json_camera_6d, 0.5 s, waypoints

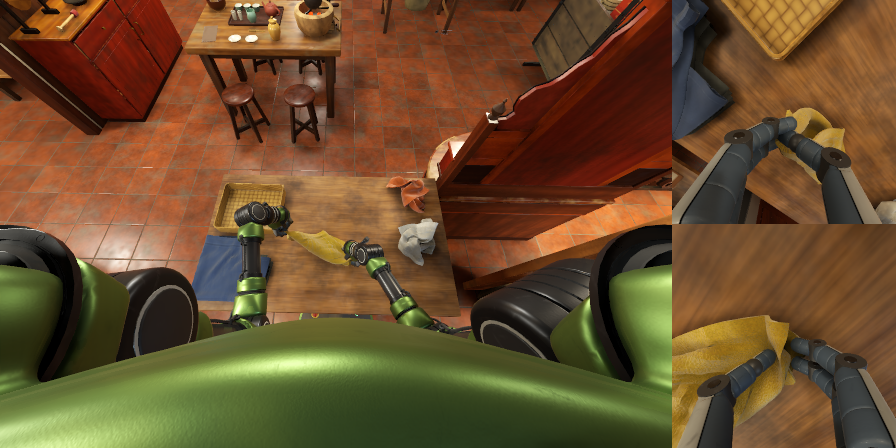R 71 156 1017, 1 42 91, 72 63 -29, 16, tips 0 -18 146, 12 16 147, -12 15 147. L -210 24 918, 0 41 91, 76 -59 27, 0, tips 0 -1 143, 12 5 143, -12 -6 147. Base. Head 0 66. Camera 1811, 0 -41 -91
{"right": {"position": [0.071, 0.156, 1.017], "rotation": [0.694, -0.657, 0.292, 0.719, 0.629, -0.295], "gripper": 0.016, "thumb": [0.000, -0.018, 0.146], "index": [0.012, 0.016, 0.147], "middle": [-0.012, 0.015, 0.147]}, "left": {"position": [-0.210, 0.024, 0.918], "rotation": [-0.644, -0.699, 0.310, 0.765, -0.587, 0.265], "gripper": 0.000, "thumb": [0.000, -0.001, 0.143], "index": [0.012, 0.005, 0.143], "middle": [-0.012, -0.006, 0.147]}, "base": [0.000, 0.000, 0.000], "head": [0.000, 1.149]}

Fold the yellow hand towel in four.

{"right": {"position": [0.071, 0.159, 1.019], "rotation": [0.695, -0.658, 0.290, 0.719, 0.629, -0.297], "gripper": 0.000, "thumb": [0.000, -0.013, 0.146], "index": [0.012, 0.006, 0.147], "middle": [-0.012, 0.005, 0.147]}, "left": {"position": [-0.211, 0.023, 0.919], "rotation": [-0.638, -0.704, 0.311, 0.770, -0.582, 0.263], "gripper": 0.001, "thumb": [0.000, -0.029, 0.122], "index": [0.012, 0.022, 0.132], "middle": [-0.012, 0.024, 0.130]}, "base": [0.000, 0.000, 0.000], "head": [0.002, 1.149]}
